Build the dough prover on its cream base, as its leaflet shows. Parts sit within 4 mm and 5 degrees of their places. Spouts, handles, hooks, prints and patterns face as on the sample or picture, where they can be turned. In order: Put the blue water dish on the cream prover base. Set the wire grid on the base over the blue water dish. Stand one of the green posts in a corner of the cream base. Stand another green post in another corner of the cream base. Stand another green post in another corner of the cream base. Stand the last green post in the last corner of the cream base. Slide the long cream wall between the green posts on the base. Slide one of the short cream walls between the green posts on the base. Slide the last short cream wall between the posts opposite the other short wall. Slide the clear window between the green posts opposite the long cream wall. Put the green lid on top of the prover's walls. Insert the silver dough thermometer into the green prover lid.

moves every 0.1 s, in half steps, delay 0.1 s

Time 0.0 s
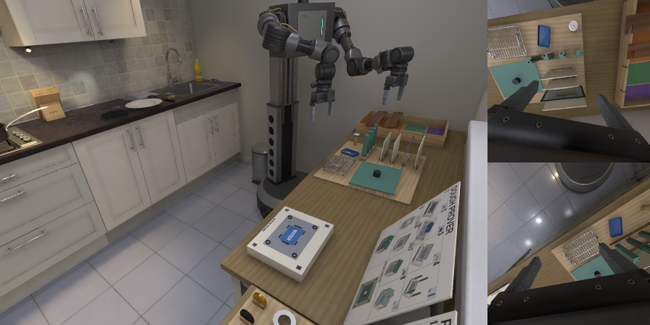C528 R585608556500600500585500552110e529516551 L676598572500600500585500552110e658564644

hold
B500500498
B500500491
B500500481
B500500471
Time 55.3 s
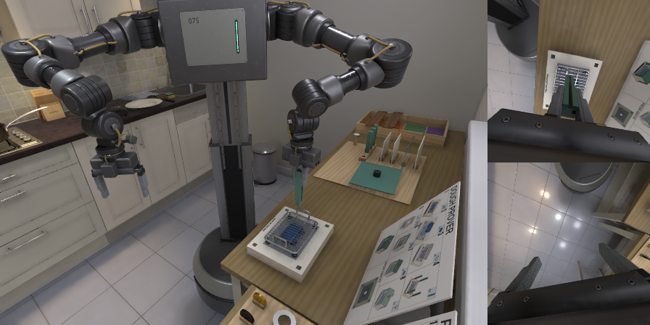C528 R404608408500600500600500497110e355516434 L531620429500600501577500436020e584527431

L398488434e391470436
L398490434500498500500e394480448
L401494438e399492461
L406500440497496501500
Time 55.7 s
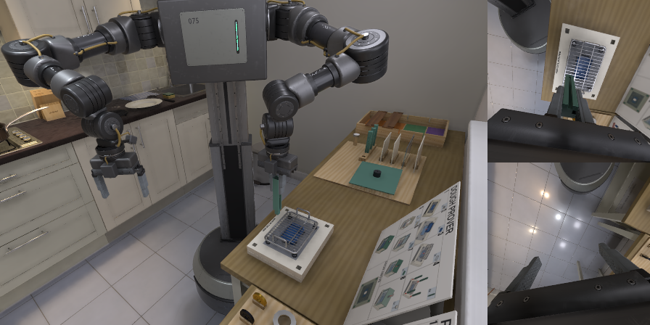C528 R404608408500600500600500497110e355516434 L511618416500600501578500438020e563523420

L423520452
L443544465
L469568480
L489578491
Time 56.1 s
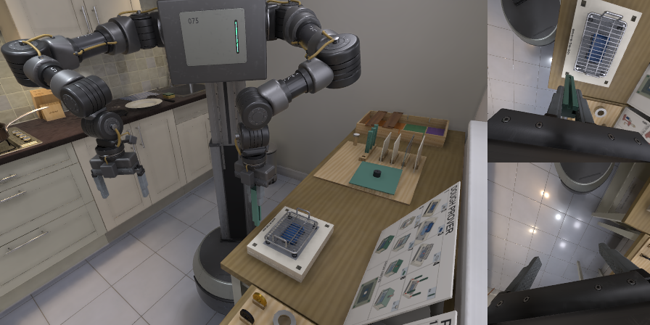C528 R404608408500600500600500497110e355516434 L497623408500600500579500439020e549528419

L501568498
L502546501500500500500
L501520503
L499508502
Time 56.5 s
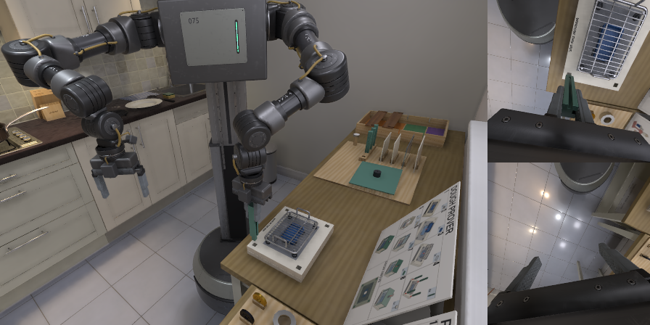C528 R404608408500600500600500497110e355516434 L496635407500600500579500439020e547535421

hold
hold
hold
hold
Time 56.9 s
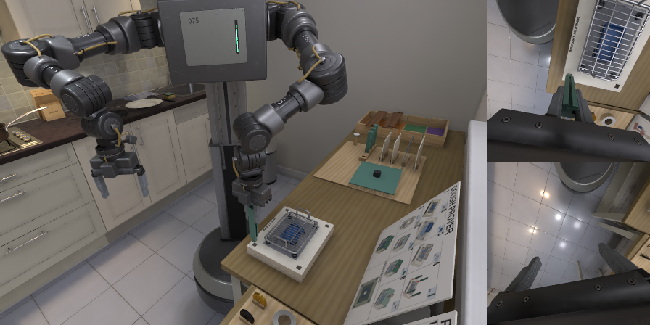C528 R404608408500600500600500497110e355516434 L496635407500600500579500439020e547535421

hold
L500498500
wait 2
L501506498
L501512498497500501500
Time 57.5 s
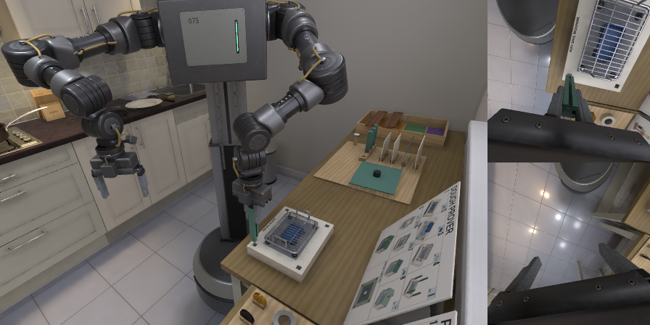C528 R404608408500600500600500497110e355516434 L496635407500600500579500439020e547535421

L500518500
L500520500
L500518500
L500516500
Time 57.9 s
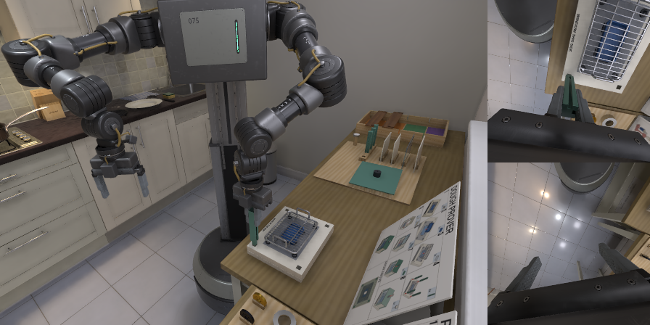C528 R404608408500600500600500497110e355516434 L496639407500600499579500439020e546538422

hold
hold
L500502500
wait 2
L500508500
L500516500
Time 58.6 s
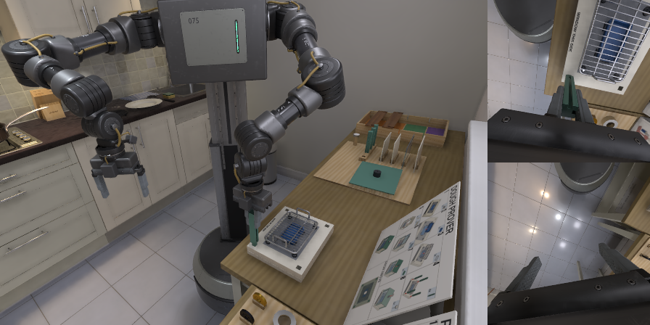C528 R404608408500600500600500497110e355516434 L496640407500600499579500439020e546538422

L500526500
L500530500
L500530500
L500526500
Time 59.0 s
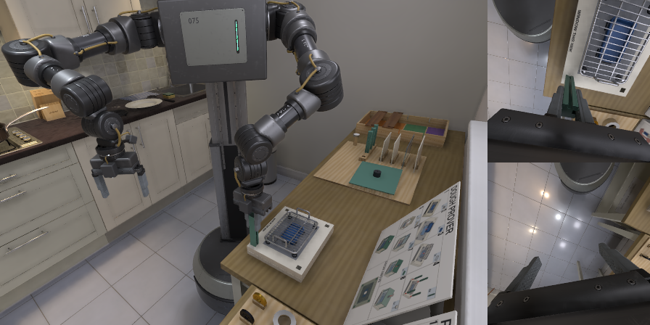C528 R404608408500600500600500497110e355516434 L496644407500600499579500439020e544541423

hold
hold
hold
L502518501
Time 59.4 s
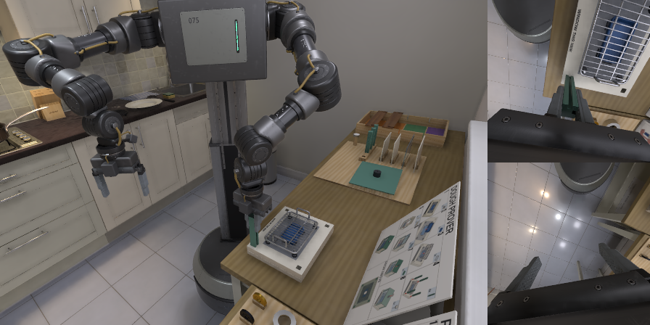C528 R404608408500600500600500497110e355516434 L496644407500600500579500439020e544541423

L502510501
L502504501
L500500500
L500498500
